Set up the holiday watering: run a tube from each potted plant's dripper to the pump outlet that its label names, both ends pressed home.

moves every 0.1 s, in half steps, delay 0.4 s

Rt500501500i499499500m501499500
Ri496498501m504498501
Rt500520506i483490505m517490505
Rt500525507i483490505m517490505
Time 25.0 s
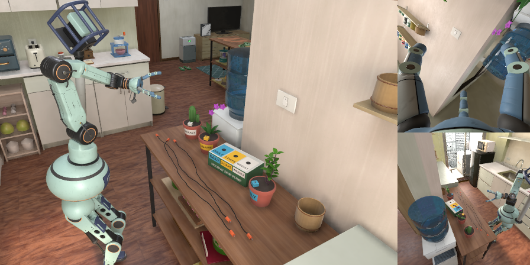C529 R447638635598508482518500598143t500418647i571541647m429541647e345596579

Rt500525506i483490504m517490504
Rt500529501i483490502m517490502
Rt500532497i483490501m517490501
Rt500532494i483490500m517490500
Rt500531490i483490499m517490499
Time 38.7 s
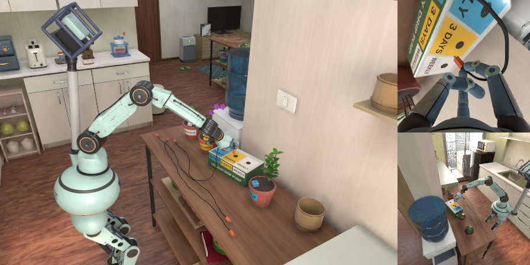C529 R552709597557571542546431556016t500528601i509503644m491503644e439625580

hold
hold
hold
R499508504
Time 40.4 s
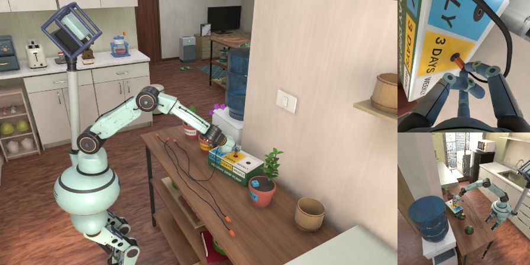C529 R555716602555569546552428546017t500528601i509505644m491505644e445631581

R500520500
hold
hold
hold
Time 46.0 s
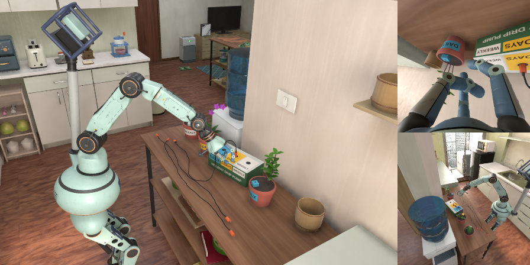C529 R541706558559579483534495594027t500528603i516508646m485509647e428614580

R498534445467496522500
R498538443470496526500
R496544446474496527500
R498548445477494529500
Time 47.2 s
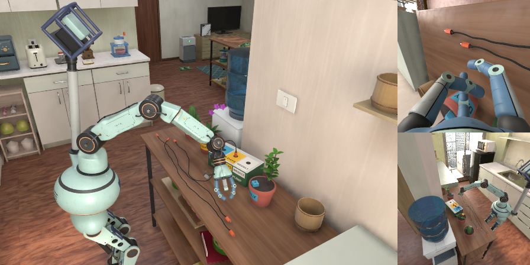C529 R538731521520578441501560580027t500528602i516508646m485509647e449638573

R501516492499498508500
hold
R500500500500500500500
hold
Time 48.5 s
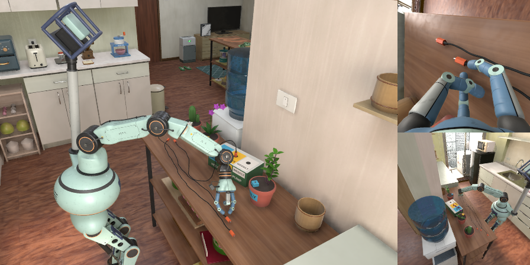C529 R537744512504579439484561578027t500528602i516508646m485509647e458657568

Ri499502501m498505503
Ri498504502m496508504
Ri497505502m495511504
Ri497506501m493513504
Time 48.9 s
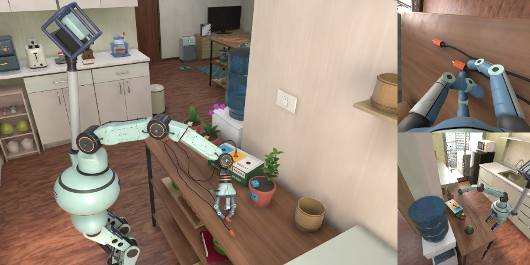C529 R537747510504579439484561577025t500528603i516507646m486506645e458660566

Ri497507500m492514503
Rm491515503
hold
hold
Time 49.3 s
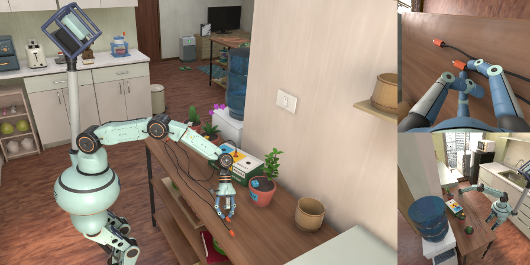C529 R537747510504579438484561577025t500528602i514508647m486507647e458660566

Ri486490492m513492494
Rm514492493
Ri490491493m513493493
Ri491496495
Ri491499496
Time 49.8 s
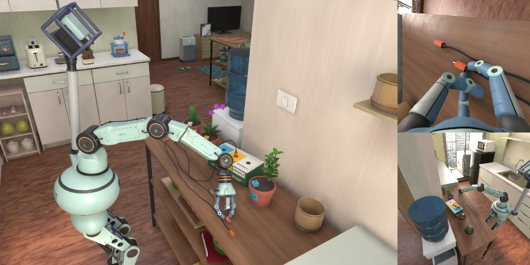C529 R537747510504579438484561577026t500528602i513510647m485509646e458660566

Rm510499496
Rm510498495
Rm510497495
Ri491499495m511497495
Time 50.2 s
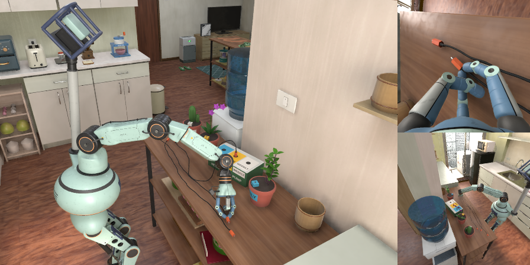C529 R537748510504579439484561577016t500528603i508502643m490502643e458661566

hold
hold
hold
R501488504501500494500
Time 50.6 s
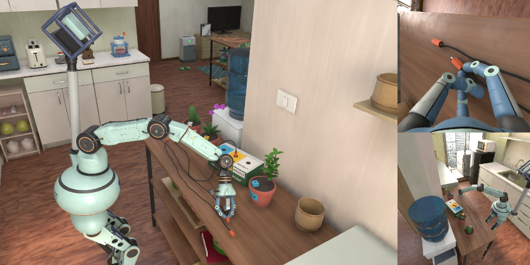C529 R537748510504579439484561578016t500528603i508503643m490502643e458661566

R501476508501502486500
R505466515504506479500
R506462523510506474500
R510458531511506470500
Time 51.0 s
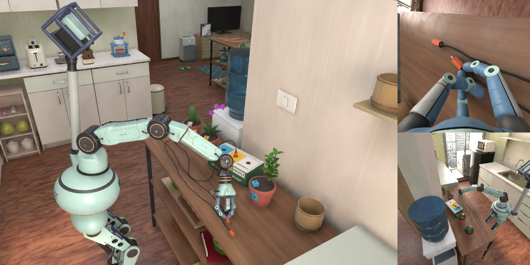C529 R537748510504579439484561578015t500528602i508502643m490501643e458661566

R510456535512508467500
R511456539512508467500
R512456543514508467500
R512458545517508469500
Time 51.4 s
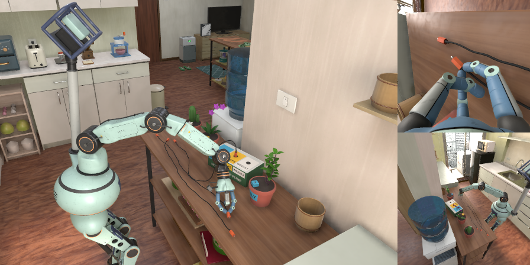C529 R538741514514580441495560580015t500528602i508502643m490501643e455651568

R514458546519506470500
R515460550521506470500
R516460554523506471500
R516460554524506475500
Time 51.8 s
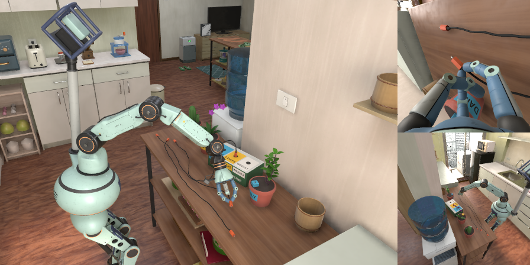C529 R541732522530579447515551585015t500528603i508502643m490501643e449638571

R518460554526506477500
R518464554529504479500
R518468556531504480500
R518472558533504482500
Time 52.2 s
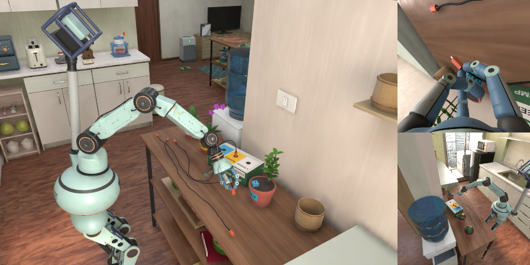C529 R544724532544578456527535590015t500528602i508502643m490501643e443629575

R520472557534502486500
R520476553535502490500
R521480551537502489500
R521484549537502491500
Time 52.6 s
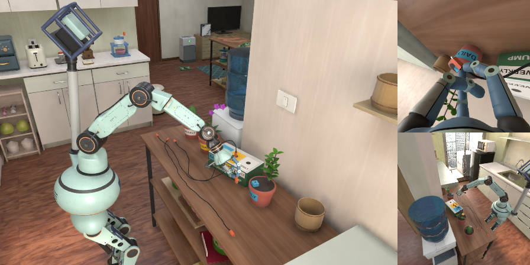C529 R549715546557577471536508593015t500528603i508502643m490501643e439624577

R523486549537502493500
R523490547538502495500
R522494545540502495500
R524496542540504497500
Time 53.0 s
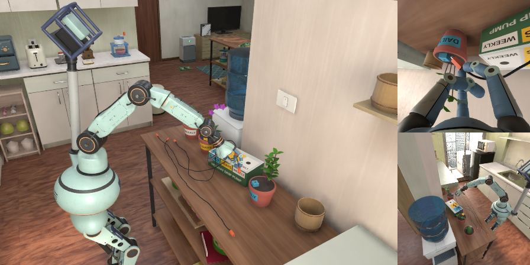C529 R554709558564576490538481590015t500528602i508502643m490501643e437622577

R524498542538504497500
R523502539536504498500
R523506537538504499500
R524508534536504500500
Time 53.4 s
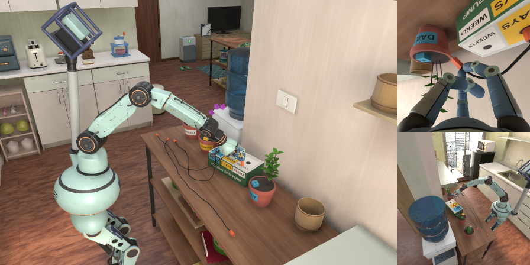C529 R559707568567574509538455581015t500528602i508502643m490501643e439624576

R526512532536506500500
R524516530535506500500
R521516525530504499500
R517516517522504500500
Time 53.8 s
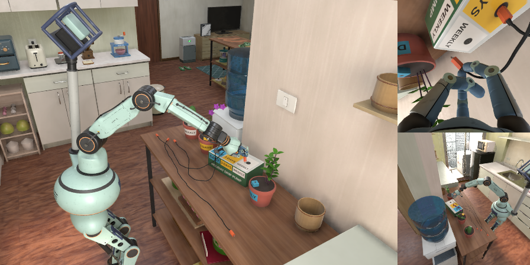C529 R563707577568569524540437566015t500528603i508502643m490501643e443629575

R512516510516504499500
hold
R502504502502500500500
hold
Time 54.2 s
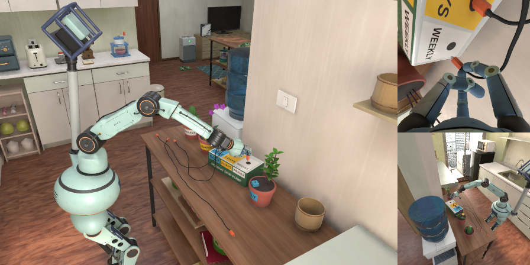C529 R569710585570560540543421544015t500528602i508502643m490501643e448636574

hold
hold
hold
R500508502503500508500
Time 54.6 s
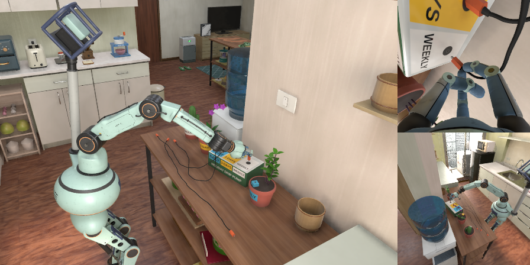C529 R571712586570557543543418537015t500528603i508502643m490501643e449638573

R500516502504500513500
R500516502502500510500
R500510500501500504500
R500506500
R500508500
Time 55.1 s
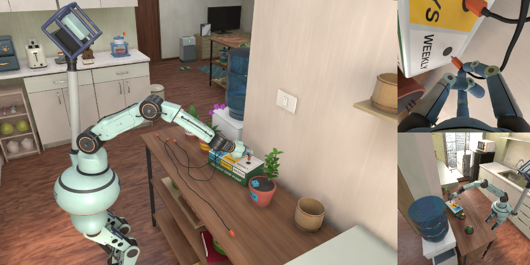C529 R571713586569558543545419536015t500528602i508502643m490501643e450639573

R500508500
R500510500
R500514498
R498518498
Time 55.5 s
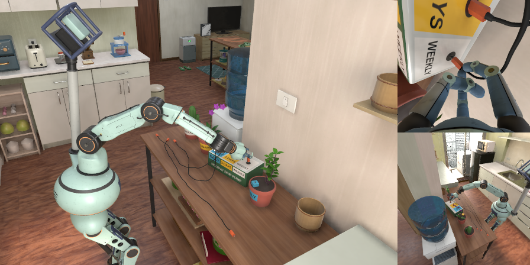C529 R571715587566560544549420535015t500528602i508502643m490501643e451641573

R498522498t500499498
R498524498i490496495
Ri490495494m510493494
hold
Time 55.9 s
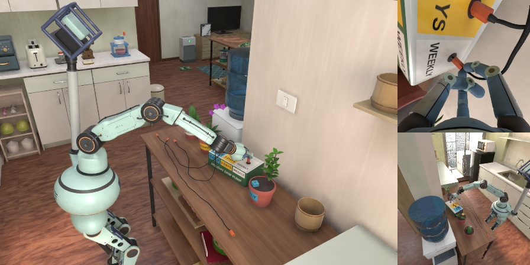C529 R571716586567560544549420535016t500528603i508504643m491502644e451642573

Rt500501501i491493494
hold
hold
R500524502
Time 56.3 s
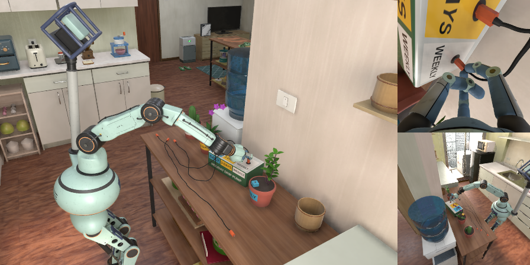C529 R570718586567560544548420535017t500527601i508507644m490506644e451642572

R500530500
R500534500
R500532500
R500530500
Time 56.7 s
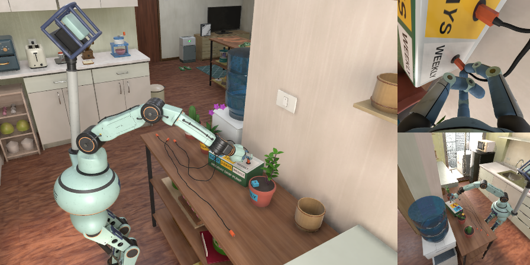C529 R570718586567560544548420535017t500528602i508506643m490505644e451642572

hold
R505518503
R505508505
R507498505
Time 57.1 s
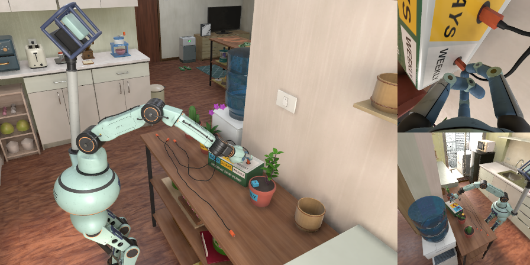C529 R570720586567559544548419535020t500529601i508509644m491508644e452643572

R505494505
R503494504
R502494502
Rt500499498i491498495
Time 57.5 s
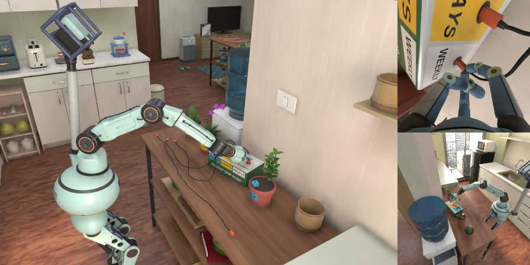C529 R570719586567559544548420535019t500529601i508508644m491507644e452643572

hold
R498498500i491500496m511497494
Rm511496494
Rt500500501
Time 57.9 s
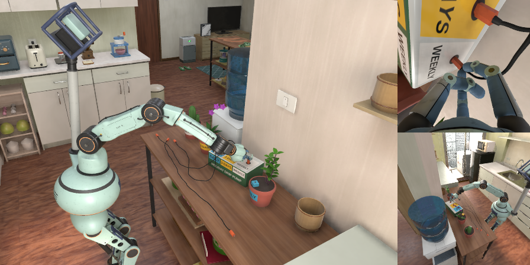C529 R571718587566560544549420536015t500528602i508501643m491500643e452643573

hold
Rt500501502i508505500m494504500
Rt500501502i507504499m493504499
Ri507504499m493504499
Rt500500498i508505501m491506501
Ri503504503m497505503
Rt500499498i499502503m501504503
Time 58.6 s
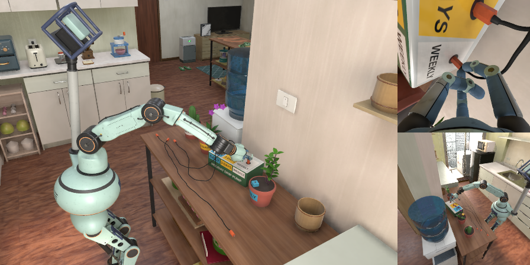C529 R571718587566560544549420535016t500528601i509501643m490499643e452642573

Rm504502503
Ri498500502m503501502
Rt500500501i499501502
hold
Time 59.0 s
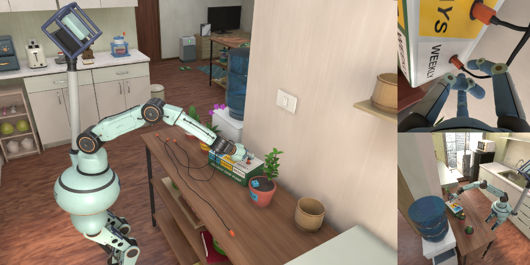C529 R571717587566560544549420535029t500528600i518507643m481506643e451642573

Rt500501502
hold
hold
R482490489t500500501
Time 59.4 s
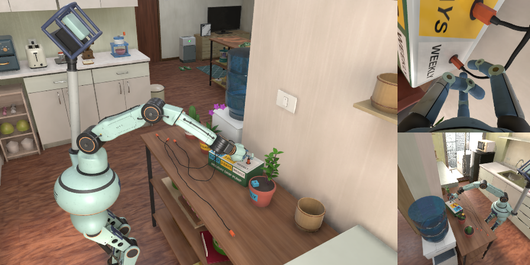C529 R571717587566560544549420535027t500528601i515509647m485508647e452642573

R466482478
R466480478505504503500
R474486488510508508500
R472484493513514514500
R464478494517518517500
R457476498520520519500
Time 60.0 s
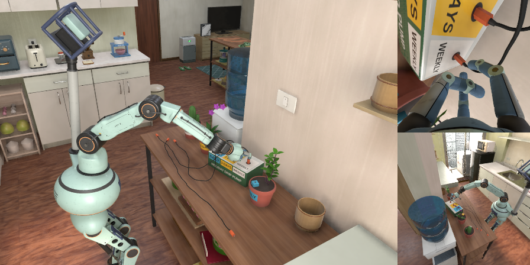C529 R567715584567560544549420535027t500529602i515509647m485508647e449638572

R454476502522520520500
R453478508522520522500
R451480511522520522500
R450482515524520522500
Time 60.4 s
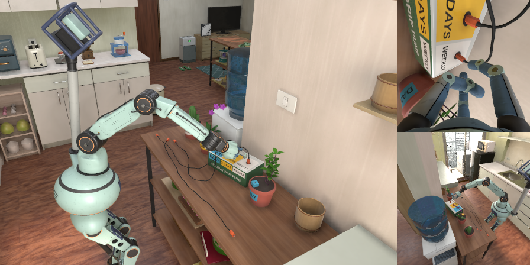C529 R559711582565562543561423519027t500528603i515509647m485508647e444631572

R449484519524520522500
R447486524524520522500
R446488526524518522500
R444492530525518524500
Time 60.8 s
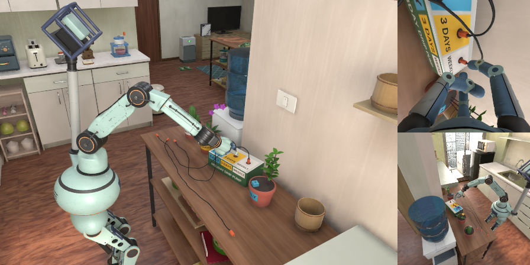C529 R549706584562565544573432496027t500528603i515509647m485508647e437623573

R445494532523518524500
R444498536523518524500
R442500541522518522500
R439502545525518524500
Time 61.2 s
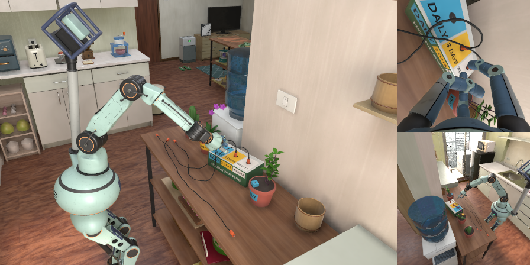C529 R538703588559566547580445476027t500528603i515509647m485508647e430615576

R438506550525516524500
R438510552523516524500
R437512556521518525500
R436514560521518525500
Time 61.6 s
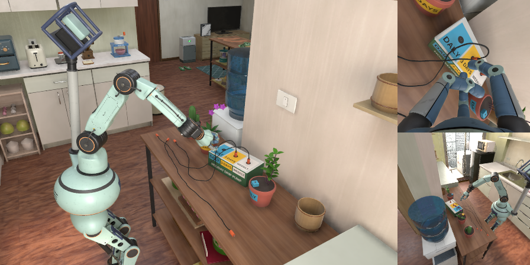C529 R524703597554567551583468454027t500528603i515509647m485508647e422610579

R434516563521518525500
R434520565521518527500
R437524566519518527500
R437526568517520527500
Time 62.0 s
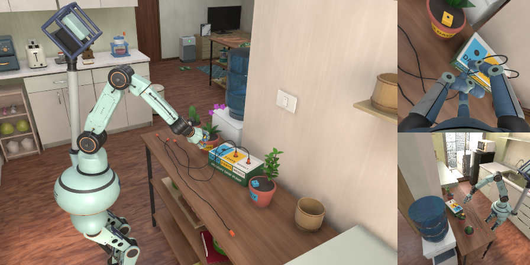C529 R510705609549568555579492439027t500529603i515509647m485508647e415605583

R437528568515520528500
R439528570515520528500
R441530569515520528500
R443530567513522528500
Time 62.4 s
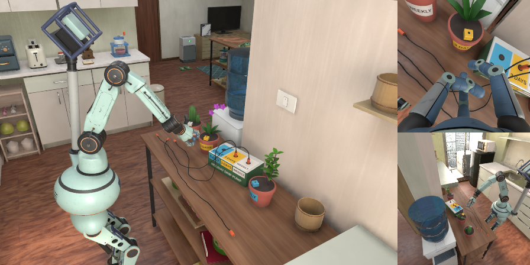C529 R496710624544568558569517429027t500528603i515509647m485508647e410603587

R444532565511522528500
R446532564509520529500
R450532562509520529500
R454532559509522529500
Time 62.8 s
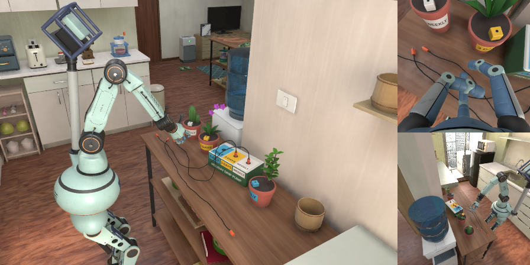C529 R482716639539570559551537422027t500529603i515509647m485508647e407602592

R455532557509522529500
R455532557508522531500
R459532554507520529500
R462532551507522529500
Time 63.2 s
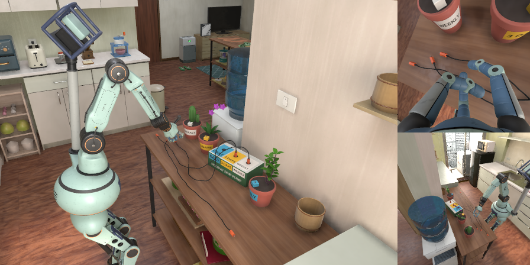C529 R471723652533574558528552419027t500528603i515509647m485508647e407603598

R464532549507522529500
R466532547508522531500
R469532542507522529500
R476530535505520526500
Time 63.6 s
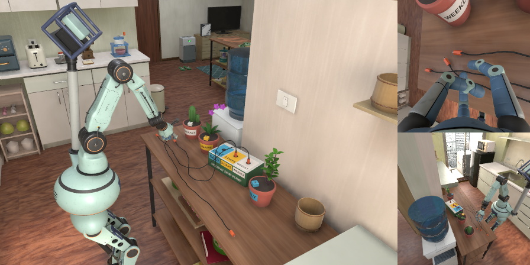C529 R462729663527577558505559419027t500528603i515509647m485508647e409605604

R481528530504518524500
R487522521505514519500
R494518511504510513500
hold
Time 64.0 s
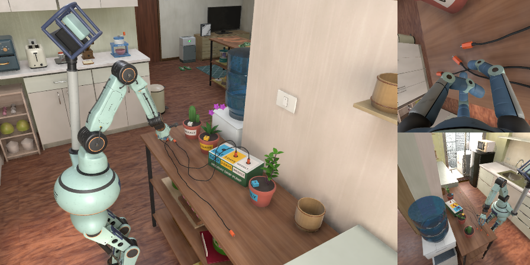C529 R454737674518580558475561425027t500528603i515509647m485508647e412609612

R500502502500502502500
hold
hold
hold
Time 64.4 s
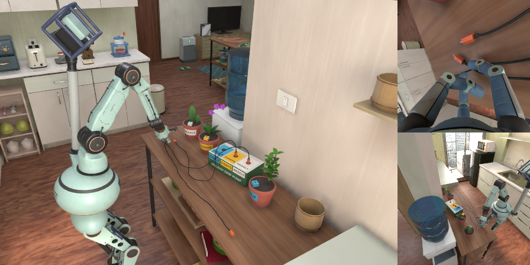C529 R451742678514580558460558429027t500528603i515509647m485508647e415613616

R503512516
R505524530
R505526526
R504520511
R500512502
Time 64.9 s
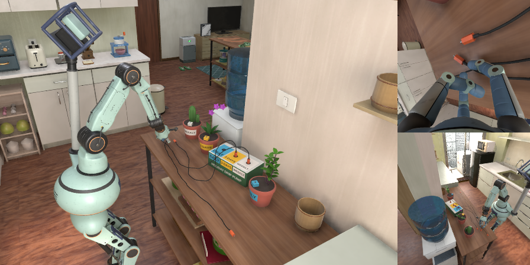C529 R452742679514580558459558430027t500529603i515509647m485508647e415613616

Ri502503501
Ri504507503
Ri505510504m501501500
R500504500i506513505m501502500
